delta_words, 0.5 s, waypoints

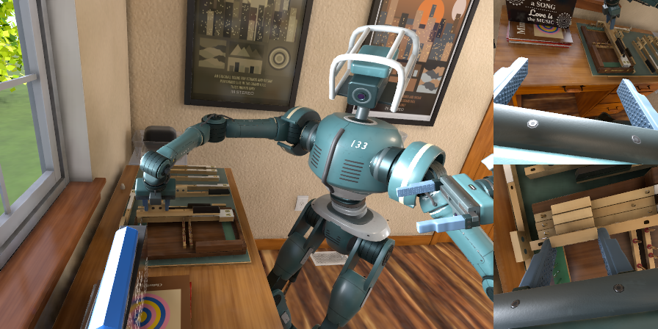R -229 518 815, -11 90 43, 98 1 22, 51. L 370 274 519, -90 41 15, 12 -9 99, 110. Base. Camera 631, 4 39 92, 99 -11 0

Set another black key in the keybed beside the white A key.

R down 25 close 11 L right 0 B500500500
